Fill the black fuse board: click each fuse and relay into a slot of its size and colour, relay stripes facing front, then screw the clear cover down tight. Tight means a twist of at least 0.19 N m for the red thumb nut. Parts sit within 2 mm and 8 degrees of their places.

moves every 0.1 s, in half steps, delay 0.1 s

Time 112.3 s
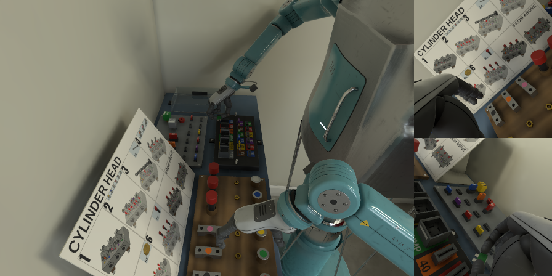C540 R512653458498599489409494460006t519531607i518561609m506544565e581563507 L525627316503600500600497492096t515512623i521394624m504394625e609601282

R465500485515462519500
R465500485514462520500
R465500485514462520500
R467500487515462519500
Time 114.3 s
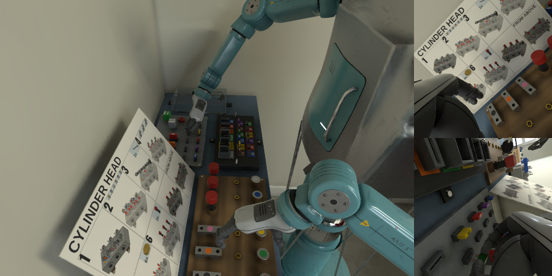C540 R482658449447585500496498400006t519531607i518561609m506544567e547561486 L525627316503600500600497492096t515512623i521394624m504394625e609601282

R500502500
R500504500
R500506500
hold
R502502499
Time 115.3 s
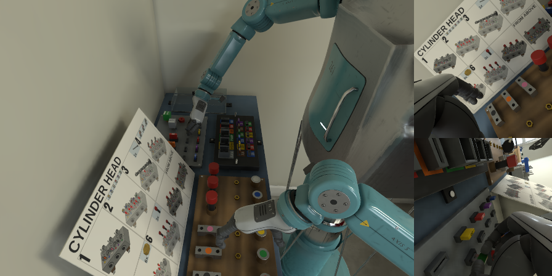C540 R483660449447585500496498400006t519531607i518561609m506544567e548562486 L525627316503600500600497492096t515512623i521394624m504394625e609601282

R500506500
R500508500
R500508500
R503508501
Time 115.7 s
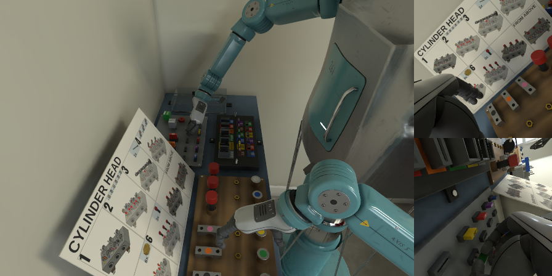C540 R482661449447585500496498400006t519531607i518561609m506544567e548563486 L525627316503600500600497492096t515512623i521394624m504394625e609601282

R503506501
hold
hold
R500498500i501496498m500500501
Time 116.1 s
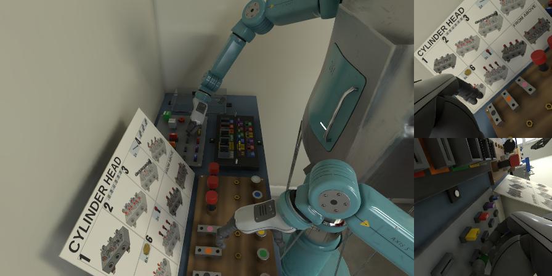C540 R483661449447585500496498400006t519532607i518561609m506544567e548563485 L525627316503600500600497492096t515512623i521394624m504394625e609601282

R500492500t501503499
R500490500m500501500
R500490500t500502499
hold
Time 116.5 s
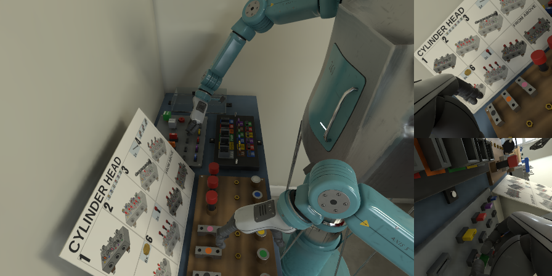C540 R483660449447585500496498400006t519531607i518561609m506544567e548562486 L525627316503600500600497492096t515512623i521394624m504394625e609601282

Rm500500501
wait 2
R500500500
R500504500
R500506500
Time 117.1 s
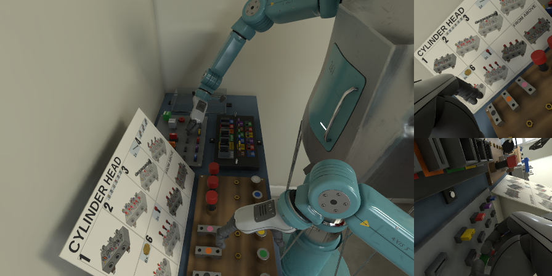C540 R483660449447585500496498400006t519531607i518561609m506544568e548562486 L525627316503600500600497492096t515512623i521394624m504394625e609601282

R500508500
R501508502
R503508501
hold
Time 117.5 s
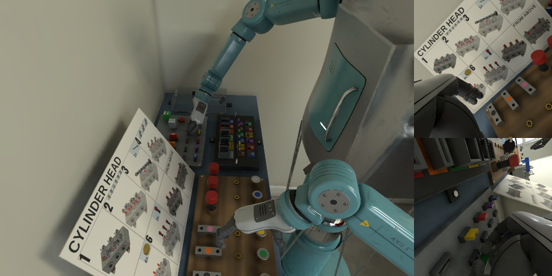C540 R483661449447585500496498400006t519531607i518561609m506544568e548563486 L525627316503600500600497492096t515512623i521394624m504394625e609601282

R500502500
hold
hold
Rt500501499i500498499
Rt501500500i500499500
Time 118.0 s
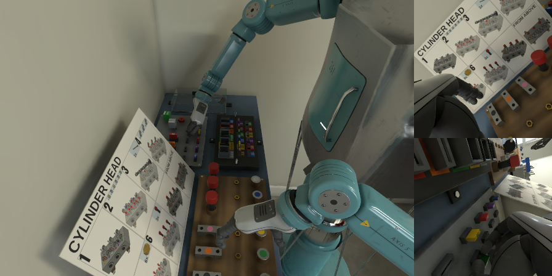C540 R483662449447585500496498400006t519531607i518561609m506544568e548563486 L525627316503600500600497492096t515512623i521394624m504394625e609601282

Rt500499500i500501500
Rt500498500i500502500
Rt500497500i500503500
Rt500496500i500504500
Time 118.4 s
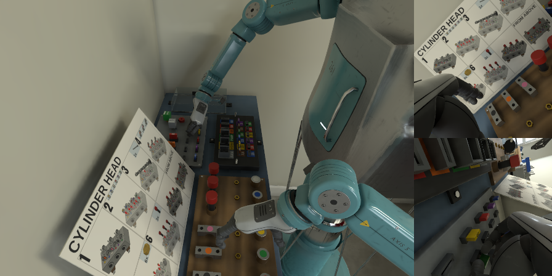C540 R483662449447585500496498400008t519530607i518562608m506544568e548563486 L525627316503600500600497492096t515512623i521394624m504394625e609601282

Rt499496500i499507500m500500502
Rt498498500i499507500m500499504
Ri499504500m500499505
Ri500500499
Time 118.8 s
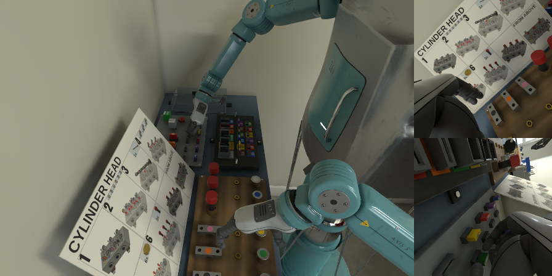C540 R483662449447585500496498400015t518526607i517569608m506544571e548563485 L525627316503600500600497492096t515512623i521394624m504394625e609601282

R500496500m500500502
R500488500
R500474500i500499500m500500501
R500454500
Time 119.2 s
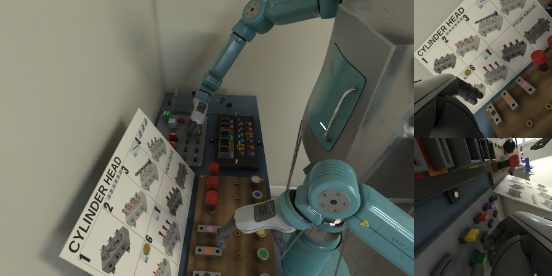C540 R483661448447585500496498400014t517526607i517568607m506543573e548563486 L525627316503600500600497492096t515512623i521394624m504394625e609601282

R500450500
R500462500
R500478500
hold
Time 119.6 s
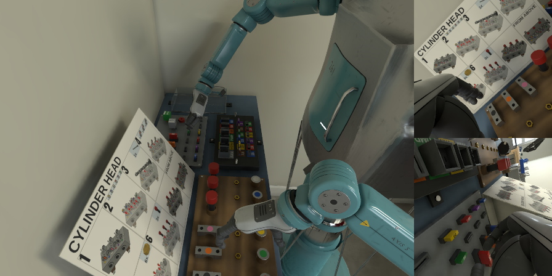C540 R483651448447585500496498400014t517526607i517567607m506543574e549554490 L525627316503600500600497492096t515512623i521394624m504394625e609601282

hold
hold
R500490500500502500500
R502482499499506498500
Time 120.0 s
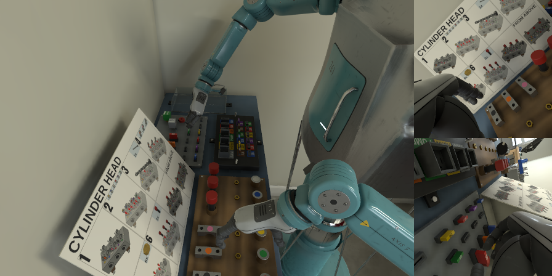C540 R483650449447585500496498400014t517526607i517567607m506543574e549554490 L525627316503600500600497492096t515512623i521394624m504394625e609601282

R500484500494522495500
R501492497487540492500
R499492496482554488500
R499490496481560486500
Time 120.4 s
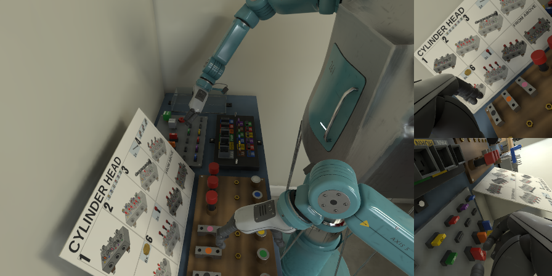C540 R483648448450587505480494402014t517526607i517567607m506543574e552554494 L525627316503600500600497492096t515512623i521394624m504394625e609601282

R501488497480564485500
R501488502480566485500
R498486504481566486500e550564499
R495486503480568489500e533550492
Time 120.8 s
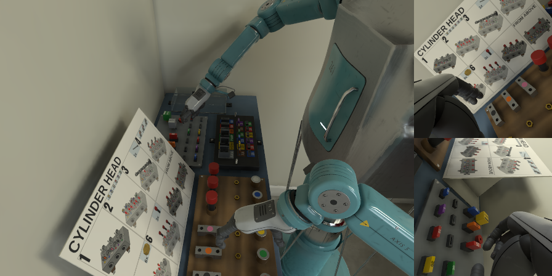C540 R484646448467594512432485428014t517526607i517567607m506543574e567570498 L525627316503600500600497492096t515512623i521394624m504394625e609601282

R494486502479568488500e520542486
R496486501479568488500e509536482
R497486499481566486500
R500488500481564486500
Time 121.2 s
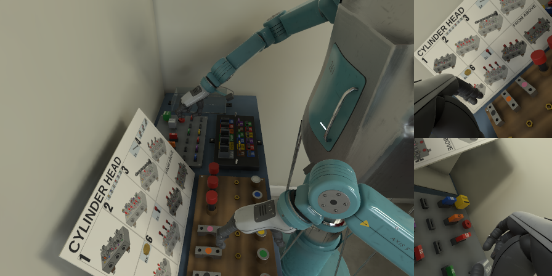C540 R484643448482598510405486472014t517526607i517567607m506543574e569577494 L525627316503600500600497492096t515512623i521394624m504394625e609601282

R501492502482558488500
R498492501486548490500
R500494500490532492500
R500496500494518495500
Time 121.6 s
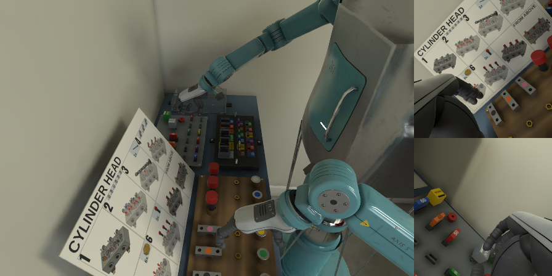C540 R485641448493600503401492509014t517526607i517567607m506543574e568581491 L525627316503600500600497492096t515512623i521394624m504394625e609601282

R500498500498508497500
hold
hold
hold
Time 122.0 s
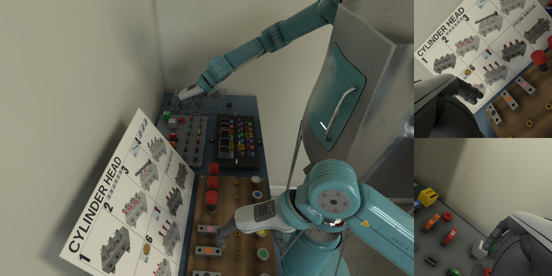C540 R485641448496600501402495518014t517526607i517567607m506543574e567582490 L525627316503600500600497492096t515512623i521394624m504394625e609601282

Re507516493
R499500498e518534483
Re524542474
Re526542470
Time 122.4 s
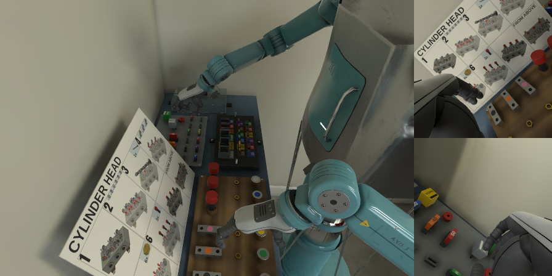C540 R484640448496600501402496518014t517526607i517567607m506543574e570587487 L525627316503600500600497492096t515512623i521394624m504394625e609601282

Re525544466
Re526544463
Re525542459
R500500500e519536460
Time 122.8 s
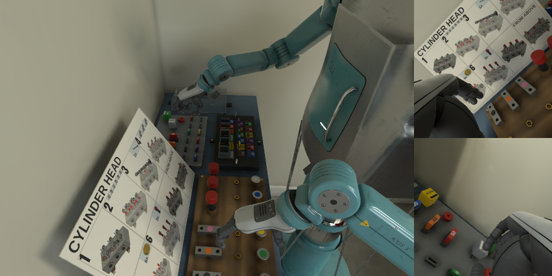C540 R484640448496600501402495517014t517526607i517567607m506543574e575596479 L525627316503600500600497492096t515512623i521394624m504394625e609601282

Re511520478
R500500500501502502500
R498500501
R500500500500500500500
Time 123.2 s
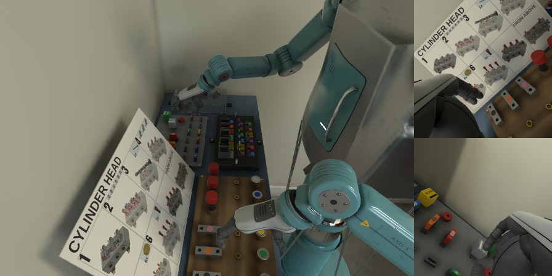C540 R485641448495600501402495518014t517526607i517567607m506543574e577599476 L525627316503600500600497492096t515512623i521394624m504394625e609601282

hold
R500500500i500501502
Rt500495508i498508510
Rt501482516i497521517
Rt499469516i498528514
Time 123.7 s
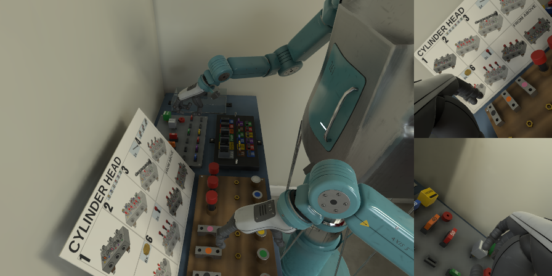C540 R485641448495600501402495518019t518524611i516573614m506543574e577599476 L525627316503600500600497492096t515512623i521394624m504394625e609601282

Rt500469509i500528506
Rt498478502i501518500
Rt498489499
hold
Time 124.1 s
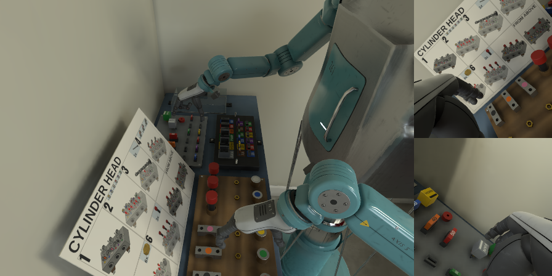C540 R485641448495600501402495518069t517490624i515605624m506543574e577599476 L525627316503600500600497492096t515512623i521394624m504394625e609601282

hold
R500506500t500506501i500496501
R500512500501500502500t500512501i500490501
R500516500499500503500t500515501i500488501
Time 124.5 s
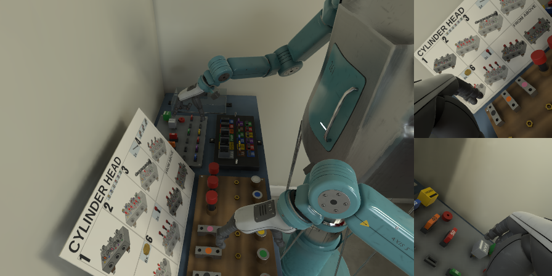C540 R485642448495600502402495518062t516494624i515599626m506543574e577599475 L525627316503600500600497492096t515512623i521394624m504394625e609601282

R500516500499500503500t500513500i500491499
R498516501t500512500i500491499
R497516499501500502500t500513500i500489500
R499514498t500513500i500487500
